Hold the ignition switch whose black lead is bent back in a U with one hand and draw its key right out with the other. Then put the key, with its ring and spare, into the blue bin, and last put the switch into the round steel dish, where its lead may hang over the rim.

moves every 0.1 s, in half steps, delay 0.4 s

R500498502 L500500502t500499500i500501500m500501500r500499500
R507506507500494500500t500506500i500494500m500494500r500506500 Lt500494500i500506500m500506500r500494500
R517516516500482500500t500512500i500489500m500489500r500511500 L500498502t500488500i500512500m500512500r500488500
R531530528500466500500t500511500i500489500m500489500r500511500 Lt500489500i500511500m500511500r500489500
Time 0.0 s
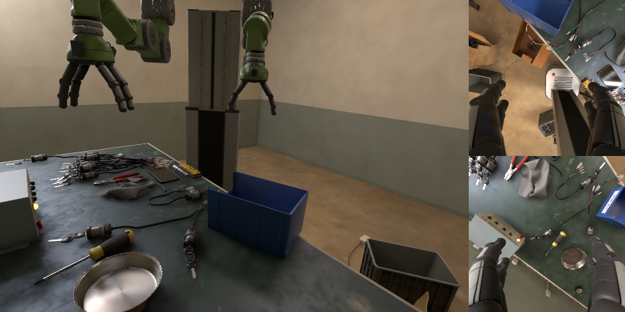C518 R419521405500600500599500489126t518426647i518574647m482574647r482426647e420473480 L517528467500600500401500511126t518574647i518426647m482426647r482574647e521493539

R547542539500450500500t500509499i500490499m500490499r500510499 Lt500491500i500511500m500511500r500489500
R558556548500438500500t500506500i500489500m500489500r500511500 Lt500494500i500511500m500511500r500489500
R565562553500432500500t500505500i500489500m500489500r500511500 Lt500495500i500511500m500511500r500489500
R567566554500428500500t500505500i500488500m500488500r500512500 Lt500495500i500511500m500511500r500489500
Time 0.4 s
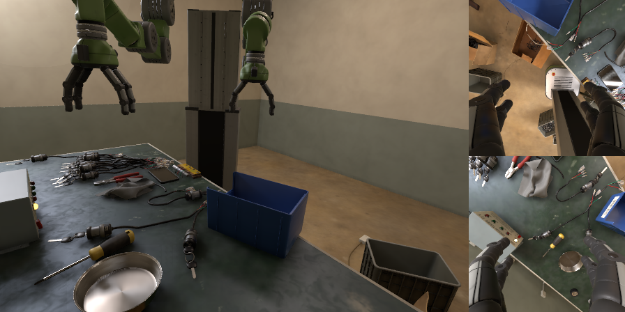C518 R421524406500600500600500498114t518435647i518565647m482565647r482435647e421474482 L517528467500600500401500511113t518565647i518435647m482435647r482565647e521493539

R567568556500426500500t500507500i500489500m500489500r500511500 Lt500493500i500511500m500511500r500489500
R567568556500428498500t500508500i500489500m500489500r500511500 Lt500492500i500511500m500511500r500489500
R569566554502428498500t500508500i500489500m500489500r500511500 Lt500492500i500512500m500512500r500488500
R567564554500428500500t500509500i500495500m500495500r500505500e516524540 Lt500491500i500512500m500512500r500488500
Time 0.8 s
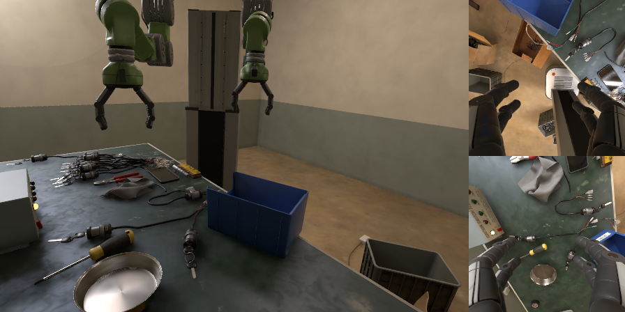C518 R433536416500600500591500542092t518444647i518552647m482552647r482448647e426482491 L517528467500600500401500511091t518556647i518449647m482449647r482551647e521493539

R567566556500426500500t500509500i500495500m500495500r500505500e516522540 Lt500491500i500512500m500512500r500488500
R567566554500428498500t500509500e514524536 Lt500492500i500505500m500505500r500495500
R567568554500428498500t500505500e515524532 Lt500489500i500506500m500506500r500494500
R565568553500428498500t500501500 Lt500488500
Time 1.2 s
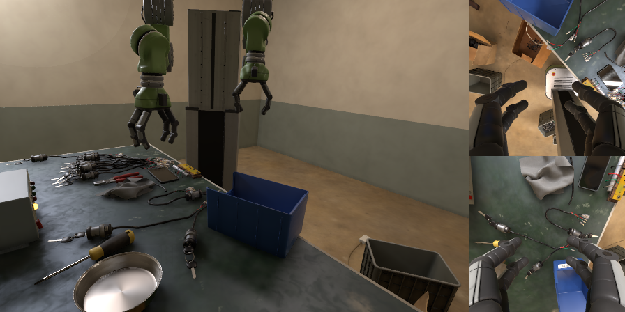C518 R448550427500600500556500583069t518453647i518538647m482538647r482462647e430490501 L517528467500600500401500511068t518546647i518462647m482462647r482538647e521493539

R560570549500428498500t500506499i500490498m500490498r500510498 Lt500496499i500507498m500507498r500493498
R544572538500432498500t500502500i500499500m500499500r500501500 Lt500487496i500522493m500522493r500478493
R524574523500438498500i500502500m500502500r500498500 Lt500498500i500501500m500501500r500499500
R510564511500452498500 Lt500489498i500510497m500510497r500490497
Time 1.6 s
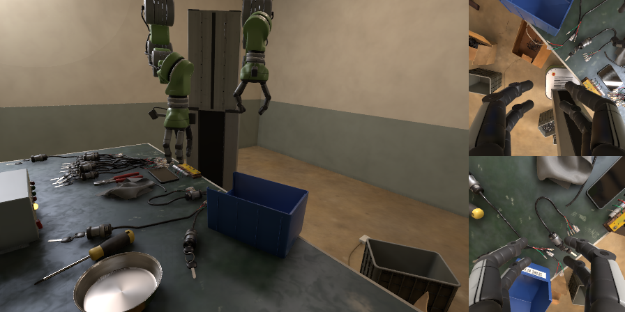C518 R462564438500600500506500600057t518463647i518535647m482535647r482464647e434495509 L517528467500600500401500511047t518534647i518471647m482471647r482529647e521493539

R500548502498468498500 Lt500502502i500489503m500489503r500511503
R498528500498482500500
hold
hold
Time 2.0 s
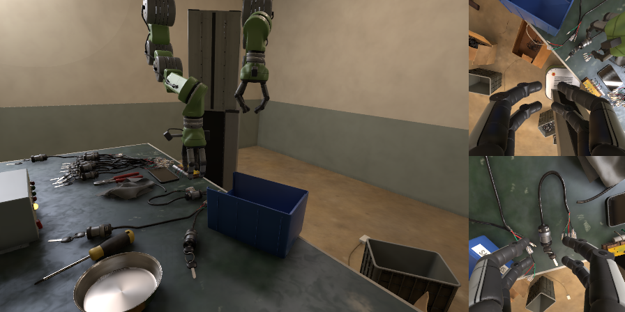C518 R471580445500600501459499591053t518465647i518533646m482534646r482466646e436499511 L517528467500600500401500511026t518525646i518482644m482482644r482518644e521493539

Lt500501500
hold
hold
hold
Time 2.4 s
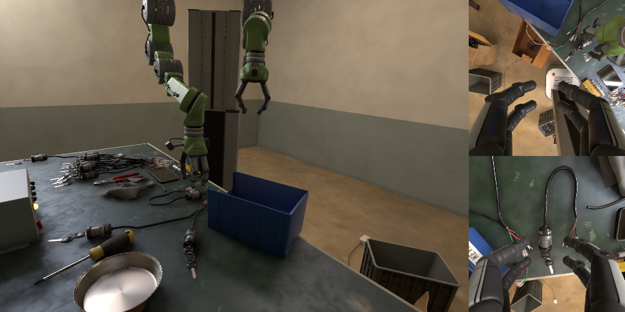C518 R471585445500600500448500586054t518465647i518535646m482535646r482465646e437501510 L517528467500600500401500511035t518525647i518475646m482475646r482525646e521493539

R498498502 L497498505
hold
R499498504
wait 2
R500516500t500504500i500497500m500497500r500503500
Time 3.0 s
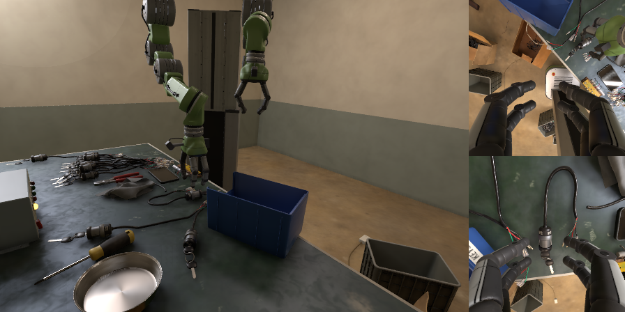C518 R470585445500600500449500586054t518465647i518535646m482535646r482465646e437501511 L517528467500600500401500511036t518526647i518474646m482474646r482526646e521493539

R502534498500502498500t500502500
R502544498t500506499i500491499m500491499r500509499
R504546497500502498500t500503500i500497500m500497500r500503500
R502544498500504500500t500505499i500495499m500495499r500505499
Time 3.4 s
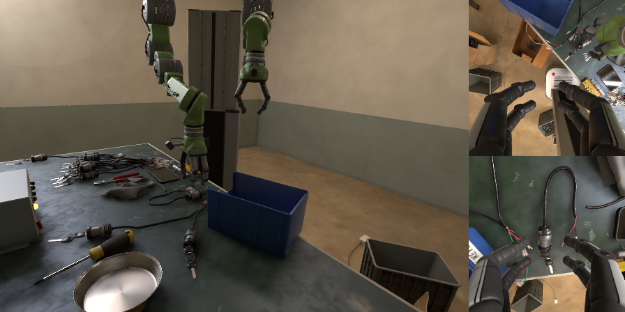C518 R471585445500600500449500586054t518465647i518535646m482535646r482465646e437501511 L517528467500600500401500511036t518526647i518474646m482474646r482526646e521493539

R502536500t500500501i500501501m500501501r500499501
R502518500
R500506502
Rt500499500
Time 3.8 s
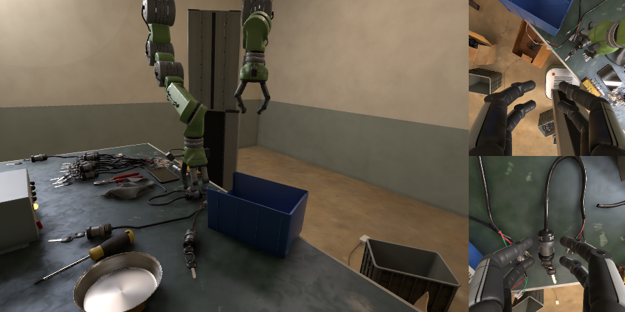C518 R471595444500600501450499587043t518470646i518529646m482529646r482471646e438504508 L517528467500600500401500511036t518526647i518474646m482474646r482526646e521493539

Rt500504500i500497500m500497500r500503500
Rt500506500i500494500m500494500r500506500
Rt500506500
Rt500506500i500494500m500494500r500506500
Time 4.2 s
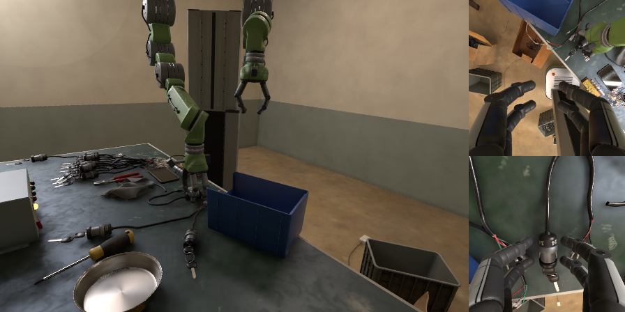C518 R471599444500600501451500587044t518470647i518530647m482530647r482470647e439505506 L517528467500600500401500511036t518526647i518474646m482474646r482526646e521493539

Rt500506500i500494500m500494500r500506500
Rt500506500i500494500m500494500r500506500
Rt500502499i500498499m500498499r500502499
Rt500506498i500492497m500491497r500508497
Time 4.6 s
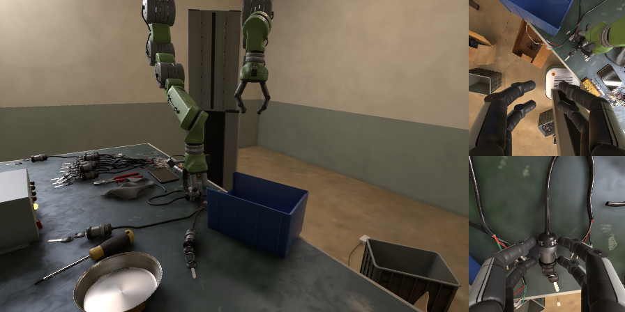C518 R471599444500600500451500587033t518476647i518525647m482525647r482475647e439505506 L517528467500600500401500511036t518526647i518474646m482474646r482526646e521493539

Rt500510496i500486495m500485495r500514495
Rt500513495i500482493m500481493r500518493
Ri500483494
hold
Rr500517494
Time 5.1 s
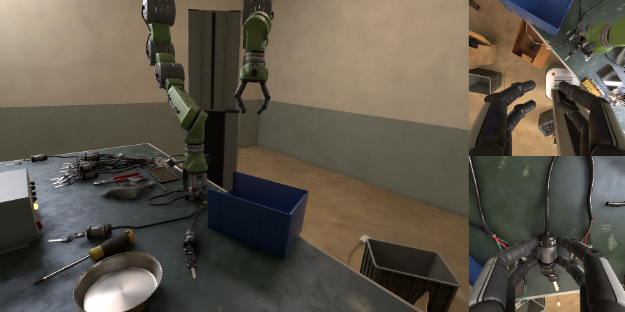C518 R471599444500600500451500587026t518480647i518521647m482523647r482478647e439505506 L517528467500600500401500511036t518526647i518474646m482474646r482526646e521493539

hold
hold
R498478502 L496496488496490501500
R498456500 L494490473490478504500
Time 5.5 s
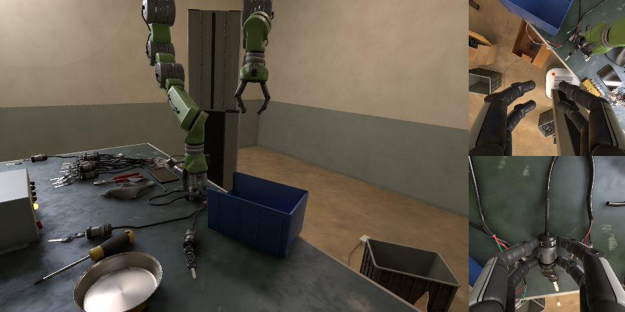C518 R471599444500600500451500587024t518481646i518521646m482522647r482479646e439505506 L517528467500600500401500511036t518526647i518474646m482474646r482526646e521493539

R500428498498502498500 L491484453485462506500
R500404498495506497500e486474524 L488480437479450509500e498530458
R501386494491514491500e481468531 L485478427478440514500
R501378492488520488500e489482518 L484476426478434518500e499520452
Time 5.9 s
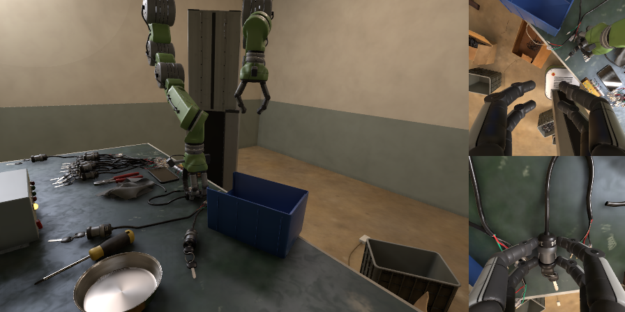C518 R471597444500600500451500587024t518481646i518521646m482522647r482479646e439505507 L517528466500600499400500509036t518526647i518474646m482474646r482526646e521493539

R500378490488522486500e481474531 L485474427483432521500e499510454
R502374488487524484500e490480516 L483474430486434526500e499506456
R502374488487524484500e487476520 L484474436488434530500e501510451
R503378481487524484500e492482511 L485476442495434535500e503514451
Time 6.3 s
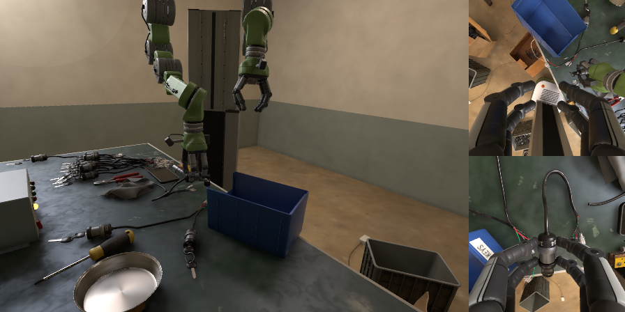C518 R472579443504600496455505589024t518481646i518521646m482522647r482479646e435500513 L515524453496599486403492475036t518526647i518474646m482474646r482526646e520499530

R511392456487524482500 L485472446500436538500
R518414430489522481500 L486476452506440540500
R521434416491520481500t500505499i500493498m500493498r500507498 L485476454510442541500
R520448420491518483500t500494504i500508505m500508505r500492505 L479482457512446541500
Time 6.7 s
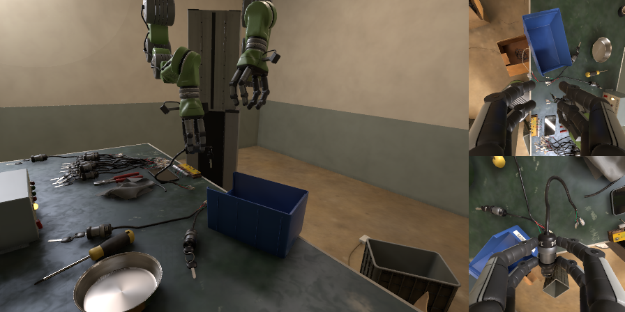C518 R472553440513598485472518594024t518481646i518521646m482522647r482479646e432496519 L511520438488596473429473435036t518526647i518474646m482474646r482526646e520501520

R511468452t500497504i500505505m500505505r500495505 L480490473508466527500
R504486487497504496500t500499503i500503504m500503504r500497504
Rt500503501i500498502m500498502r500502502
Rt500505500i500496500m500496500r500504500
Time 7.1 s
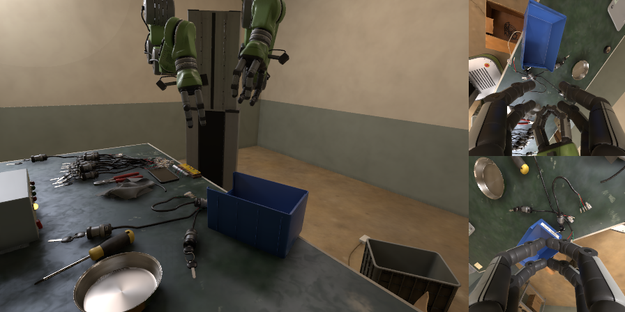C518 R476534426523594474491529595000t518492643i518506641m482506641r482493642e433492512 L507514427475592469474463411036t518526647i518474646m482474646r482526646e521503508

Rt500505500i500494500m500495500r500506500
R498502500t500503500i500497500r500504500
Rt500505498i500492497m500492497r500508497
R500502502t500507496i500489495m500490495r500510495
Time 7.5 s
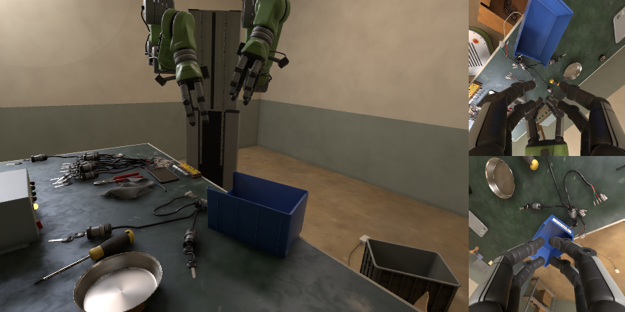C518 R478530420525592471497531595004t518490647i518510647m482511647r482489647e434491508 L505513422469590468492464407036t518526647i518474646m482474646r482526646e521504504

R500516510499496506500t500499498i500497497m500498497r500502497
R499536520496492513500t500485500i500513500m500514500r500486500
R499566531495484521500t500479501i500524501m500524501r500476501
R500588538494480529500t500479501i500523501m500522501r500477501
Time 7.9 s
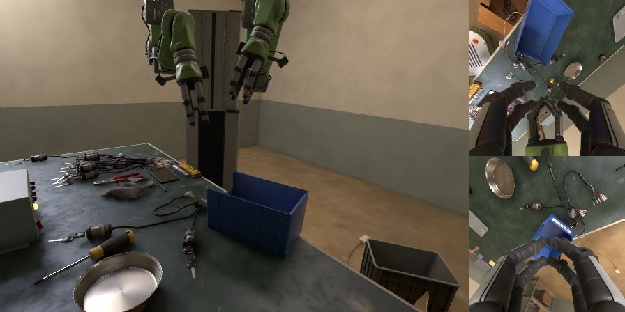C518 R477530420525592471497531595000t518494647i518507647m482507647r482493647e434491508 L505513423469590468492464407036t518526647i518474646m482474646r482526646e521504504

R501606544495476535500t500488500
R503614546498476537500m500506500
R504620542499476535500r500498500
R507618531498480529500i500501500
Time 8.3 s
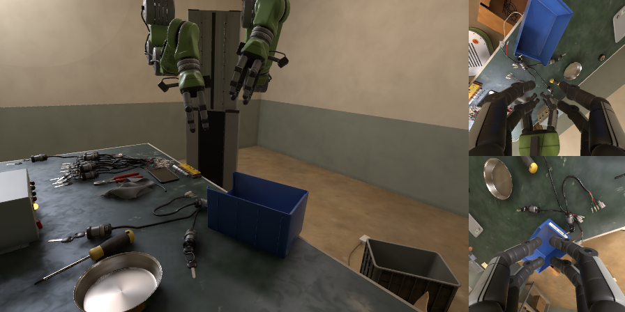C518 R477538423519594470488532594020t518481647i518516647m482517646r482483646e435494511 L505513423469590468492464407036t518526647i518474646m482474646r482526646e521504504

R512610514498488516500
R518596499499496506500
R517572493
R511546494
